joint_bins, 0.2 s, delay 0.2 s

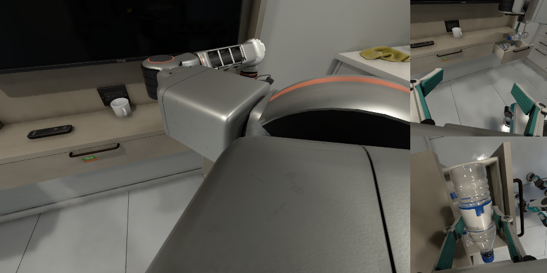R joints 105 9 92 108 52 110 161, 320 -672 785, -7 7 -100, -71 70 10, 61. L joints 60 49 -30 144 -119 75 -24, 461 71 973, 27 -84 -47, -96 -24 -13, 144. Torso joints 160. Camera 179 -72 1243, 35 -63 -69, -88 -48 0

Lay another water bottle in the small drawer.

111 127 138 127 147 126 130 90 129 128 128 128 128 128 128 255 128
